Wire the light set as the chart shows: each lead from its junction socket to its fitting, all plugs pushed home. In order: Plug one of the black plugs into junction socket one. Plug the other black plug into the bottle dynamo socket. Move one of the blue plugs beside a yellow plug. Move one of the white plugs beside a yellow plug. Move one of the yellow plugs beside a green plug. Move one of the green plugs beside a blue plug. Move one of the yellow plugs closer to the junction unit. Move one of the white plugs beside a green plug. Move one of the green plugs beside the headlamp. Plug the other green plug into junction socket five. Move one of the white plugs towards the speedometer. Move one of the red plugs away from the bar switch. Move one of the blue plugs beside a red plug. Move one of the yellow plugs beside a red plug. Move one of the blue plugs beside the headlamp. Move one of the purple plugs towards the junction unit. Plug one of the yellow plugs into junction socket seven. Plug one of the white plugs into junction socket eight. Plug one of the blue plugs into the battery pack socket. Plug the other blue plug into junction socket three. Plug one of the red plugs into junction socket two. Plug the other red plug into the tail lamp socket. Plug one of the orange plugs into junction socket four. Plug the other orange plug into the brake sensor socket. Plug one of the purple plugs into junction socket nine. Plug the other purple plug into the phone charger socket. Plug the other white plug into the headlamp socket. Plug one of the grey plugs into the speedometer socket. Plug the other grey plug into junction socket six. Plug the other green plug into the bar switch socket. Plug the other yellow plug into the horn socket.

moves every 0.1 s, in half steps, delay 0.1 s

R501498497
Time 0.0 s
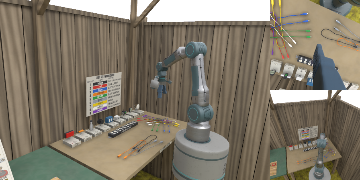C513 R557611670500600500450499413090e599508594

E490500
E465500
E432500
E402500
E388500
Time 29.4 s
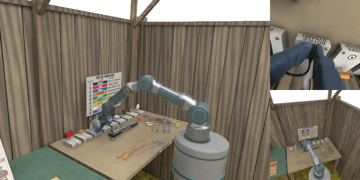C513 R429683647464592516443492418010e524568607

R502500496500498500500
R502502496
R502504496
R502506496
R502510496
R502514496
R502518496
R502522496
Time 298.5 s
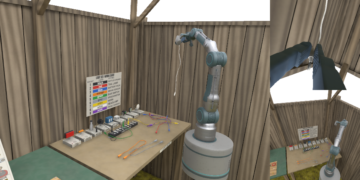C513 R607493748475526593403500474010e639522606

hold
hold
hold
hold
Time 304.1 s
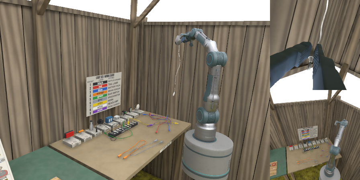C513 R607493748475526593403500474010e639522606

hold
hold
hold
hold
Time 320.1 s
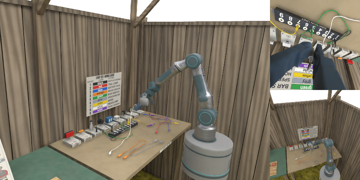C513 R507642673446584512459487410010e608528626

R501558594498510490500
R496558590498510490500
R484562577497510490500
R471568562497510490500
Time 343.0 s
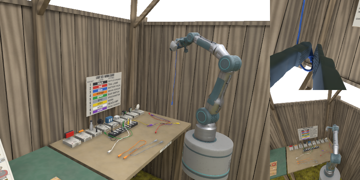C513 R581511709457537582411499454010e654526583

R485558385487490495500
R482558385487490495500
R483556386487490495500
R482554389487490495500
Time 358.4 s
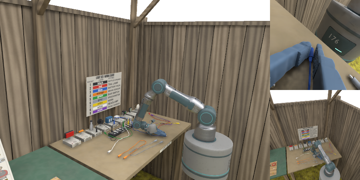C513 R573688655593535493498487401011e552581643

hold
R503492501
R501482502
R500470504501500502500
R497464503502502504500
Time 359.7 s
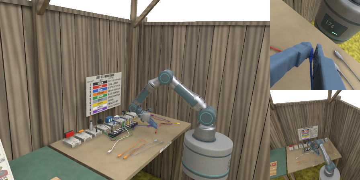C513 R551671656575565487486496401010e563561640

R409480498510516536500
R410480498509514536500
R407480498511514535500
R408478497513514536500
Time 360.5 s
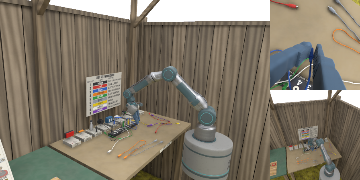C513 R511663655531594489466500406010e568554635

R406476500511514536500
R408478500512514536500
R410486503511516537500
R416498509512516536500
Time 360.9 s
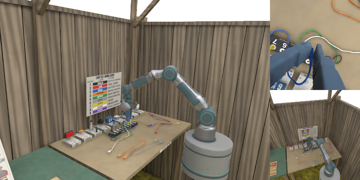C513 R491658656506600495457498410010e569552632

R427520519511514537500
R439540526512512537500
R453554527510512533500
R468558522509512529500
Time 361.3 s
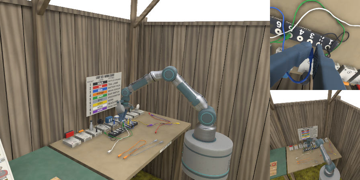C513 R475664660481598503449493414010e568553632

R483554514507510526500
R493548508508508521500
R500536504506506515500
R501522502504504510500
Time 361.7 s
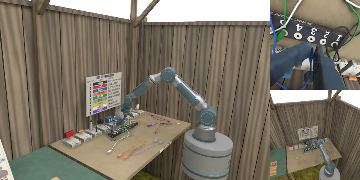C513 R471675662465593510444488418010e566555632

R502508499
R503502501
hold
hold
hold
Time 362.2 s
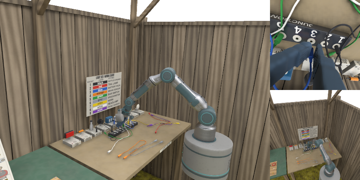C513 R471677663463592512444488418010e565556632

hold
hold
R503498501
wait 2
R503500501
R504504500499500503500
R504506500
R506508498499502503500
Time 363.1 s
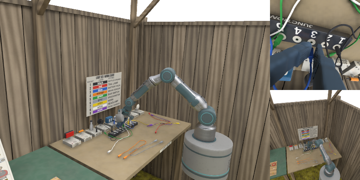C513 R471678663462592512444487418010e565556633

R506508498499500503500
R504508500499500503500
R503508501
R503510501499500498500
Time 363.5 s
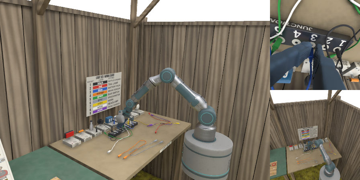C513 R472680663460591511444486419010e565557633

R503510501498500497500
R504508500495500496500
R504510500494498494500
R506514498496498493500
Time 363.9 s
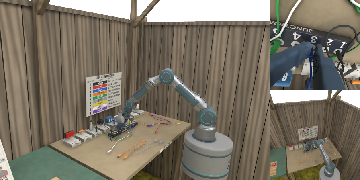C513 R472682663462592509444485419010e563558634

R506516499496500493500
R508520497497500495500
R508524497
R508522497
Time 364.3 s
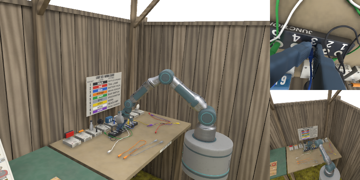C513 R472683663464593508444485419010e562560635

R511526498
R511532498
R511536498
R512542497
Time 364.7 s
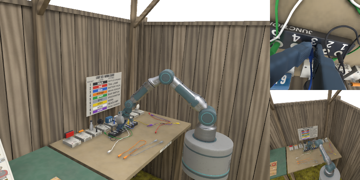C513 R472683663463592509444485418009e562560635

R500500500500500500500
hold
hold
R503498501
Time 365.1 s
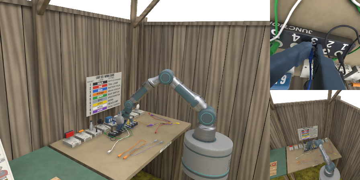C513 R471683663463592509444485418010e562560634

hold
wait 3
R503498501500500500510
hold
hold
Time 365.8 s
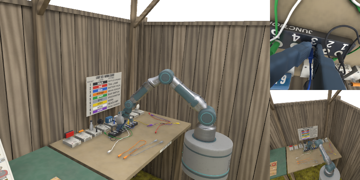C513 R471683663463592509444485418010e563560634

hold
hold
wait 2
R504498500
R505496497
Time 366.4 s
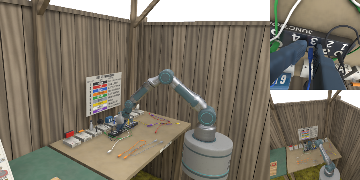C513 R471683663463592509444485418020e563560634

R509484495502498499500
R514470496502496496500
R524454497506490491500
R532444499510482485500
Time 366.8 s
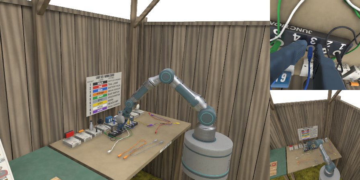C513 R473681662464593509445487417020e564557633

R538446513511476480500
R540456531514474476500
R543470550515474477500
R544478561516472477500
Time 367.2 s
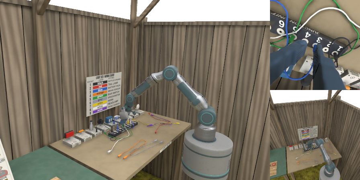C513 R480671665475596512458500409020e569552632

R546484568516472476500
R545484569516472475500
R545484569517474475500
R546484570516474476500
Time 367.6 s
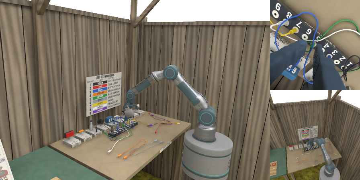C513 R489667678488597519479516404020e571552636

R546484568516474477500
R543482568517472475500
R543486568517472476500
R543490569516472477500
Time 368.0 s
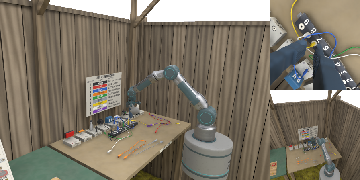C513 R498664693500596529503529404020e572552640

R545494568517474477500
R545496569517474476514
R544498568517472476500
R543498568518472476500
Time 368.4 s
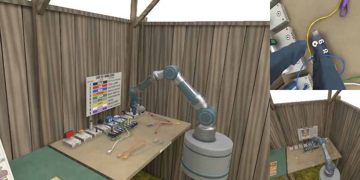C513 R507663708509591540527537411023e573553643

R543498567516472477500
R544498570517474477500
R543496568517474477500
R544496569517472477500
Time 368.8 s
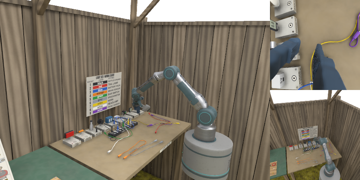C513 R516663723514584553551540424034e574554648

R542498567517472476500
R543498567518472476500
R541498565516472478500
R542500567516474478500
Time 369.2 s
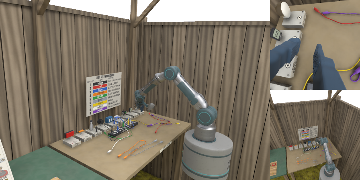C513 R525663738516574565572537441034e576555652

R540504567517474478500
R539510564517472477500
R539514563516472477500
R538518562517472478500
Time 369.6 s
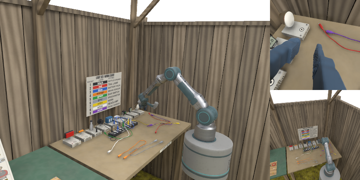C513 R533664752513564576588529461034e578557659

R537518564518472476500
R538518564516472476500
R539518561515472477500
R537518560517472480500
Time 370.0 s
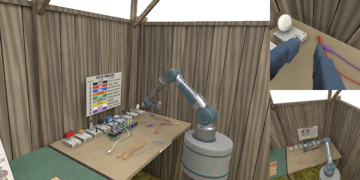C513 R541669766507553585597515483034e581562667

R535518558518474478500
R533518556517474479500
R527522546514474480500
R521528535513476480500
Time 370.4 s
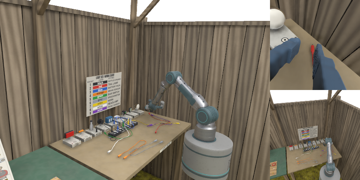C513 R549673779497542591600500503034e585568677

R510528519511482485500
R503522506508488490500
R500510498505494497500
hold
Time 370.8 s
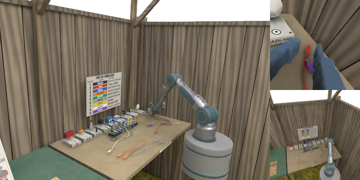C513 R551679785489537592598488516034e587575683

R501498498
hold
hold
hold
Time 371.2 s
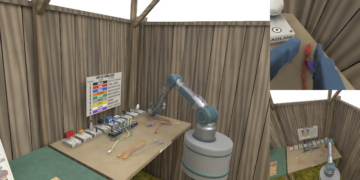C513 R552680785488536593598488517034e587576683

R501496496
R499494494
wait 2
R501498498
hold
R500498500502500500482
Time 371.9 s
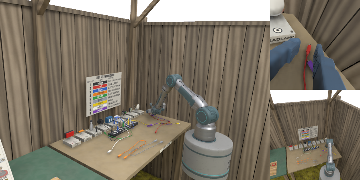C513 R551680784488536593598488517034e587576683

R499502511
R495508522500502498500
R493512531
R493514533500502500500
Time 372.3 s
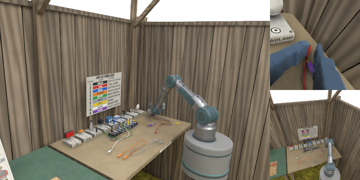C513 R551681787489536593598487516016e586578684

R495518524502502499500
R498516515
R500516506
R503514501
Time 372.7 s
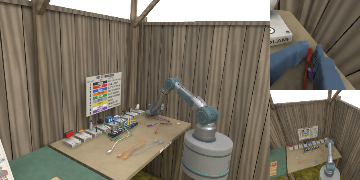C513 R549685793491535593598486515016e585584687

R502510499
R504508499
R504508499498500501494
hold
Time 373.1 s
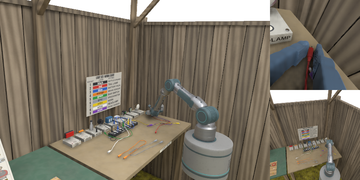C513 R549687793490535593598487515015e585586688

hold
hold
hold
hold
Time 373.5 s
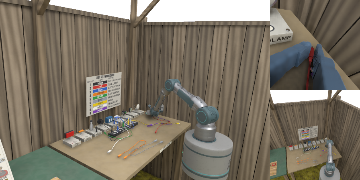C513 R549687794490535593598487515011e585586688

R503494497
R501482498
R498464494499504502500
R497452488495506506495
R493448481489510513495
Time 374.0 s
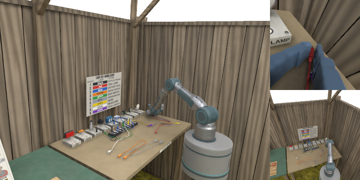C513 R549684794491536593598488514011e586584687

R492448475485516520495
R485454464480520526500
R482462451477522529500
R480470443476524530500
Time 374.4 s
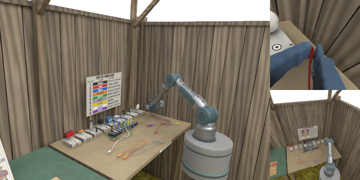C513 R547675789495544590600503505010e586573681

R479472441477524531500
R476474440476524531500
R476474438476522531500
R478474439476522530500
